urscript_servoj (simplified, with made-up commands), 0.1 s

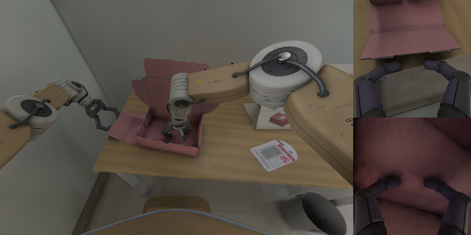R joints 102 -14 -120 72 -58 11 75, 423 1 1, 13 5 -99, -23 97 2, 41, tips 0 -29 129, 0 29 130. L joints 81 22 -145 15 -6 92 137, 487 316 7, -21 -62 -75, -96 29 4, 42, tips 0 29 130, 0 -29 130. Torso joints 437. Base. Head 0 49. Camera 103 2 503, 65 0 -76, 0 -100 0
right: servoj([1.7790, -0.2382, -2.0966, 1.2502, -1.0153, 0.1994, 1.3138])
right: rq_move(172)
right: set_thumb([0.000, -0.029, 0.129])
right: set_index([0.000, 0.029, 0.130])
left: servoj([1.4117, 0.3872, -2.5326, 0.2543, -0.1114, 1.6091, 2.3879])
left: rq_move(171)
left: set_thumb([0.000, 0.029, 0.130])
left: set_index([0.000, -0.029, 0.130])
set_torso([0.437])
set_base([0.000, 0.000, 0.0000])
set_head([0.0010, 0.8560])

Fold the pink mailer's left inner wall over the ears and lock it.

right: servoj([1.7483, -0.2338, -2.1113, 1.2416, -0.9890, 0.1831, 1.3044])
right: rq_move(162)
right: set_thumb([0.000, -0.032, 0.136])
right: set_index([0.000, 0.031, 0.134])
left: servoj([1.4446, 0.4330, -2.4651, 0.4481, -0.0718, 1.5175, 2.4298])
left: rq_move(169)
left: set_thumb([0.000, 0.030, 0.130])
set_head([0.0024, 0.8559])
